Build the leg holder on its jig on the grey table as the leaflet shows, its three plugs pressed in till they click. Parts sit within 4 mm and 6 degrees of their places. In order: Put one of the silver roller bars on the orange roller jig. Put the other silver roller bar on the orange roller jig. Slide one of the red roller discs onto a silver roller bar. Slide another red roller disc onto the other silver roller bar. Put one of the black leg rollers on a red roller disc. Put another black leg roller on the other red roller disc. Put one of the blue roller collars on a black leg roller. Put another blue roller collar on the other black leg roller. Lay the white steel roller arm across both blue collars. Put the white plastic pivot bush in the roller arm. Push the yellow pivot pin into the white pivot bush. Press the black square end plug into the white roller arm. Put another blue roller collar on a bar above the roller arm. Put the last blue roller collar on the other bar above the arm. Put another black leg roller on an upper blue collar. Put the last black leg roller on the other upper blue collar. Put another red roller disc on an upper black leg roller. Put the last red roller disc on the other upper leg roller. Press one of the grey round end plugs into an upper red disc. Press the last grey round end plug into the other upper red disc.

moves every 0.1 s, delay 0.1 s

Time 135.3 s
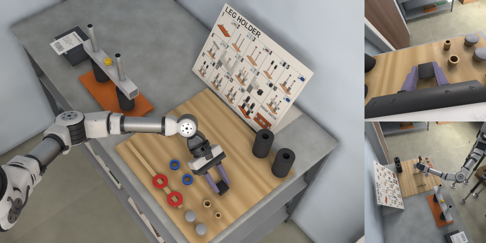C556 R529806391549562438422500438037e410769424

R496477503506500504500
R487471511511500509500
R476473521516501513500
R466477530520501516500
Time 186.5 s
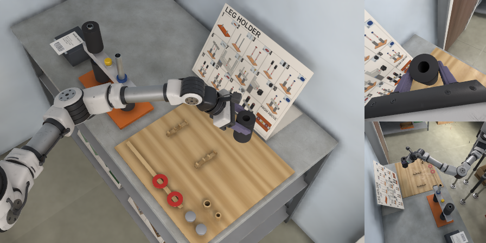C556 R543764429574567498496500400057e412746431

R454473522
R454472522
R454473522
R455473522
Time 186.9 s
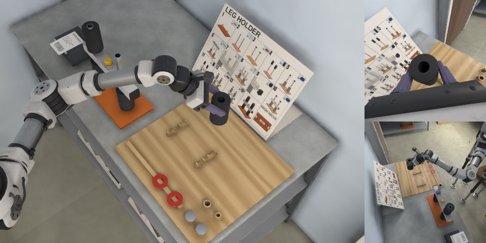C556 R523752438574567497496500400057e395743435

R455472522
R455472522500500500500
R454472522
R454473522
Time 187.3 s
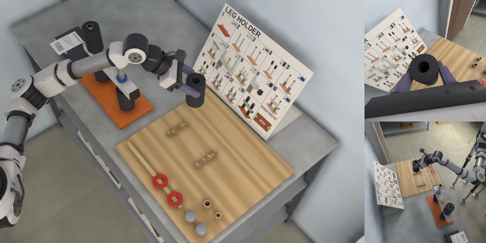C556 R504741448574567498496501400057e380740436

R454473522
R455474522
R455474523
R454475523
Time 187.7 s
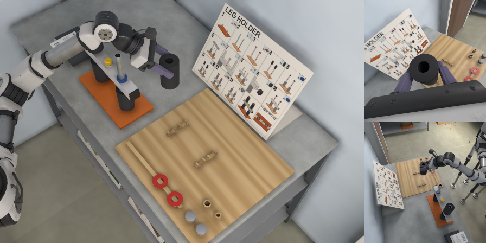C556 R485730457574567498496500400057e368737435

R453476524
R453478524
R453481525e481495495
R453485525e483498495
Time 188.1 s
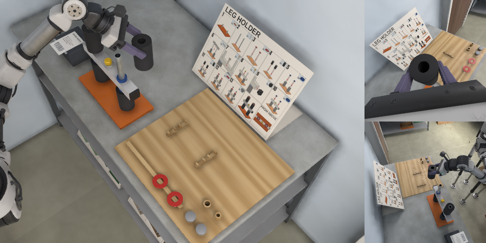C556 R464720467574567497496500400057e358734432

R457492523
R463500519
R476509513
R487513508
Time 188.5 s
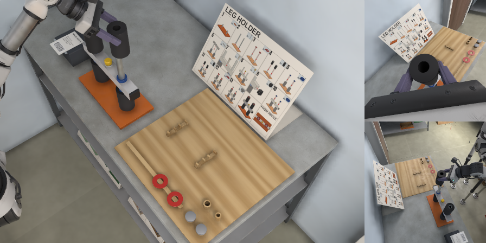C556 R449720475574567497496500400057e351735430

R495510503
hold
hold
hold
hold
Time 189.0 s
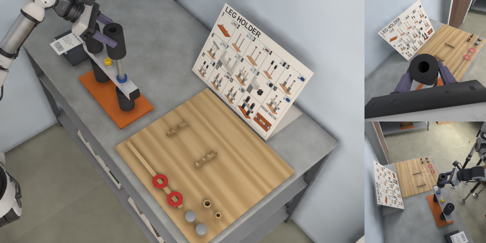C556 R448722476574567497496500400057e350737430

R500500501
hold
R499502501
R500504500
R500505500
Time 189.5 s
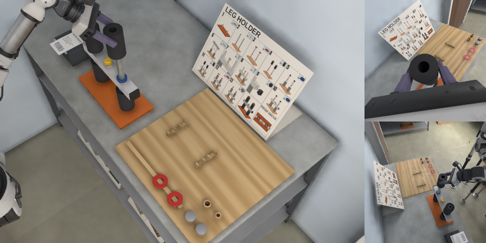C556 R447723476574567497496500400057e350738429

R500505500
R500505500
R500505500
R500505500
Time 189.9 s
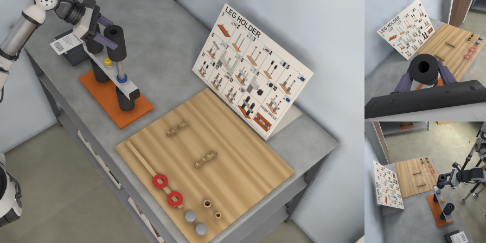C556 R447725476574567497496500400057e350739429

R499504500
hold
hold
hold
R500511500
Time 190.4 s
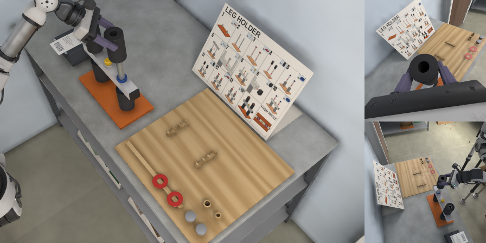C556 R447726476574567497496500400057e350740429

R500523500499500500500
R500534500
R500539500
R500539499
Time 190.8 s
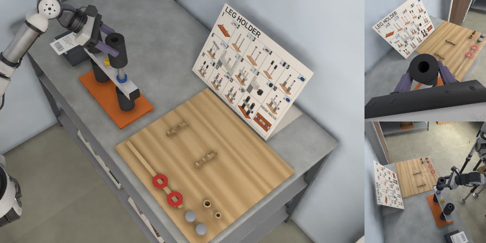C556 R447737476574567497496499400057e348749427

R500534499500500500500
R500524500
R500514500
R500506500
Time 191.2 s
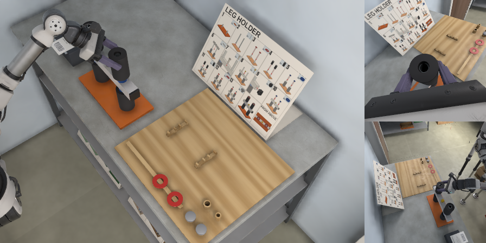C556 R447750476575567497496499400057e346756425

hold
hold
hold
R500500500500500499514
hold
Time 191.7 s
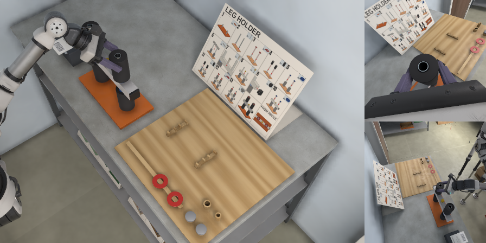C556 R448751476574567497496499400057e346756424

R500500500500500500500
hold
hold
hold
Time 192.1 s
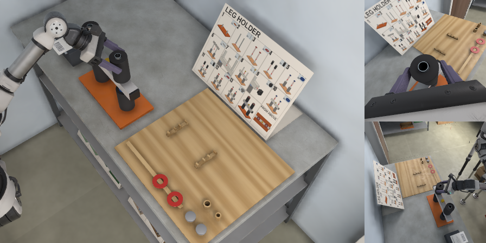C556 R448751476575566497496499400071e346756424

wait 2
R494488500
R489476500
R487471499500500501500
R489472497500500502500
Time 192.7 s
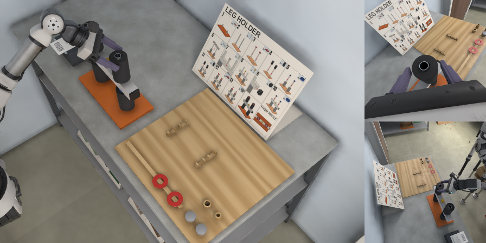C556 R445744476575566497496499400071e345751425

R494477488500499503500
R500483478500499504500
R508493465500499506500
R514503457500499507500
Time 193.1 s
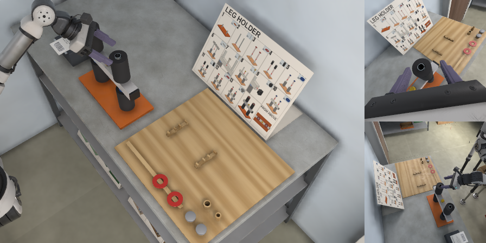C556 R443735469571570498498499400071e343745425

R518513454500499508500
R519520455500499508495
R520527457499499508500
R520530459499499507500
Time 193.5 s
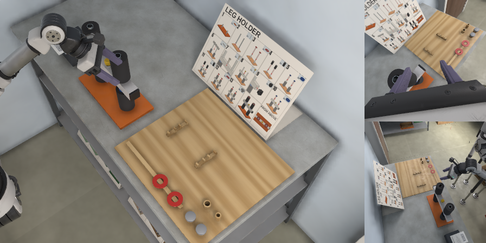C556 R451742450563578499500500400071e343744425

R520532461500499507500
R520534463500499507500e514506506
R521536464500499507500
R520537465500499506500
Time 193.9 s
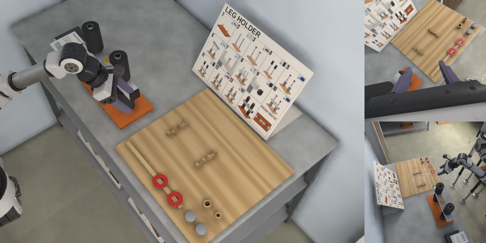C556 R459756434554584500502499400066e348746428

R520537466500499506500
R519538467500499506500
R519539467500500506500
R519539467500500506500
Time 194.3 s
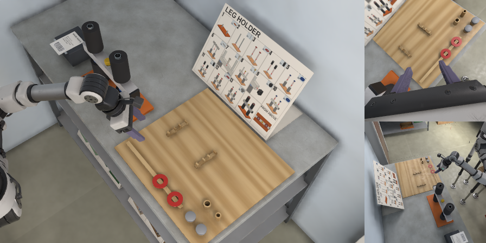C556 R468772419546589501503500400066e357748431

R518539468500499506500
R517540469500499505500
R516541470500499505500e531516502
R514540473500499504500
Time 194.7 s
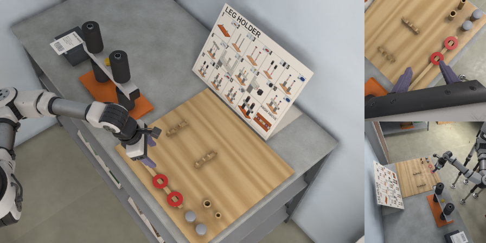C556 R476789406539592501504500400066e371753433

R510535480500499503500
R505527489500500502500
R501514496
R500504499500500501500
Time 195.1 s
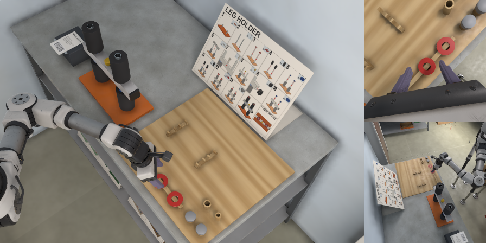C556 R480803398535594502505500400066e377757432

R500500500
hold
R500501501
R501506501
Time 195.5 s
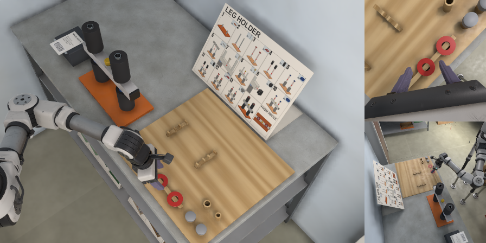C556 R480803398534594502505500400066e377757432

R502513501
R502516501
R501515500
R500509500
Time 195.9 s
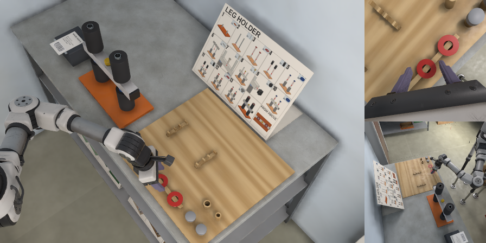C556 R480808399534594502505500400066e377760432

hold
hold
R500499500500500499475
hold
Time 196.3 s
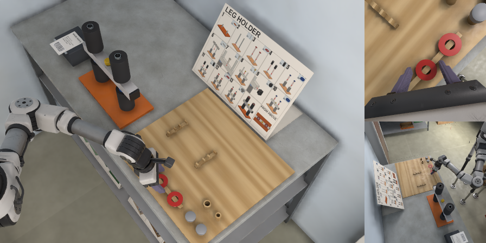C556 R480810399534594502505500400066e376760431

hold
hold
hold
hold
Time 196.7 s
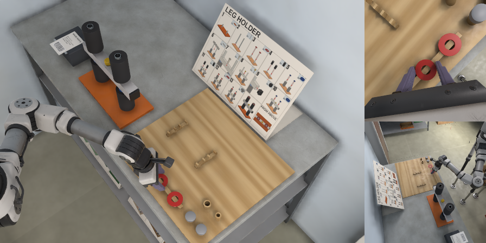C556 R480810399535594502505500400051e376760431

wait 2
R499488501
R497475504500499500500
R489467513500498501500
R480464523
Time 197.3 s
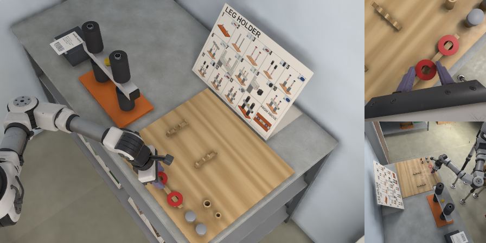C556 R479803400535594502506500400051e374756432

R473464531500498500500
R470467535500498500500e461486496
R469470537500498500500e462489493
R468471539500498501500e464488492
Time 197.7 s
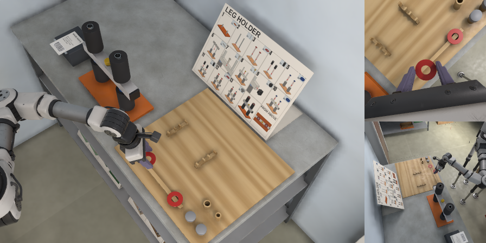C556 R468788413535594503509500400051e359749431

R468471540500498500500
R469471540500498500500
R470471541500497500500
R471471541
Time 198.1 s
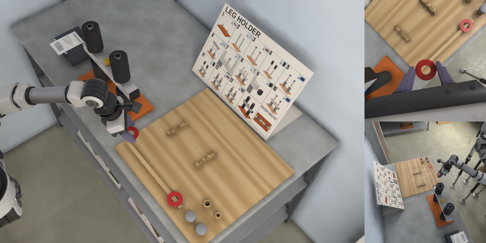C556 R454776430535594504512500401051e345744427

R471471541500498501500
R472471542500498501500
R474471543500498500500
R475471544500498500500
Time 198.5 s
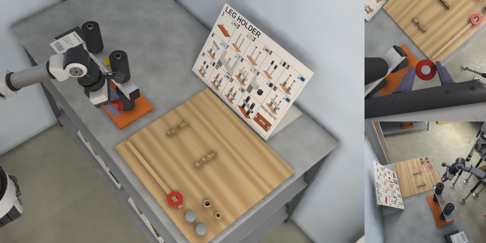C556 R442763448534594505515500401051e339738424

R476471544500498500500
R478471545501498500500
R480472547501498500500
R481473548500498500500
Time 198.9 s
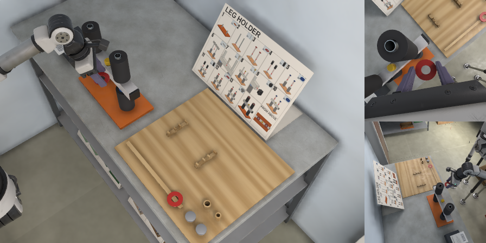C556 R431751467534594506517500402051e340730424

R483474549500498500500
R484475550501498500500
R487477552501498501500
R489481553501498501500
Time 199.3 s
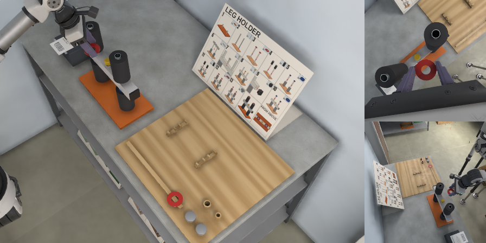C556 R424740488534594506520499402051e348722428

R493490550501498500500
R495499543501498500500
R497508529
R499513516
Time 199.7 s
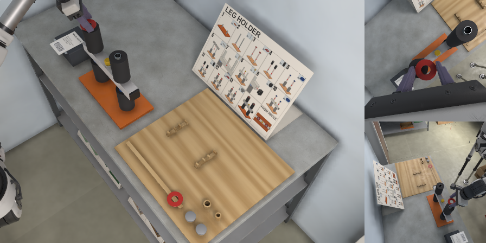C556 R421736507534594506522499402051e361717432

R500511506
hold
hold
hold
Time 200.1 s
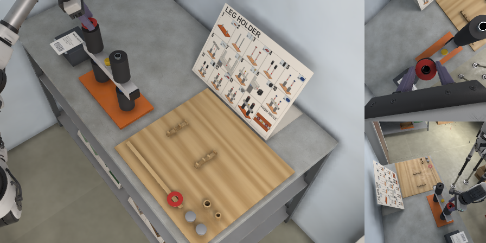C556 R421740510534594507522500402051e361718432

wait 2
R500501500501500500500
R500502500
R500504500
R500505500
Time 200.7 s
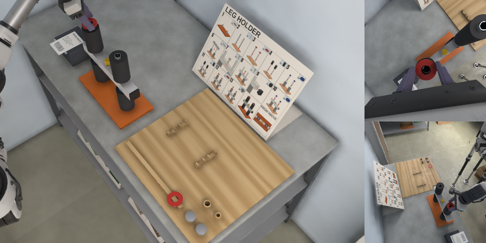C556 R420740510534594508522501403051e360718432

R500505500
R500504500
R500503500
R500502500
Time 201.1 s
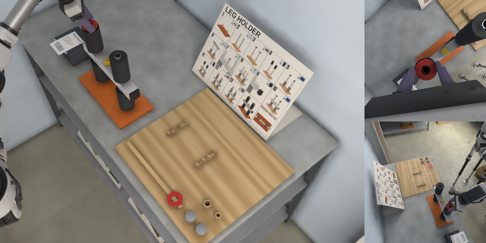C556 R420742510534594508522500402051e360720432

hold
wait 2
R500500500500500500513
hold
hold
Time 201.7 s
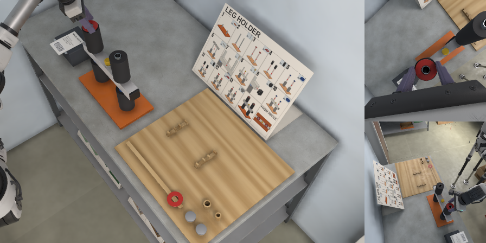C556 R420743510534594508522500402051e359720432

hold
hold
hold
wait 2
R500490499
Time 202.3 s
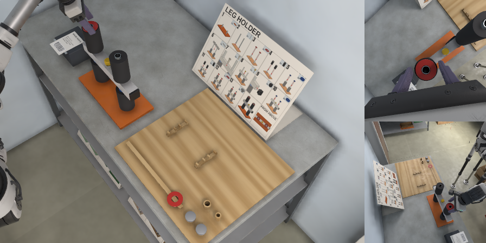C556 R420743510534594508522500402064e359720432

R501481496
R502479486500501500500
R503485474500502500500
R505494461500502500500e473509493
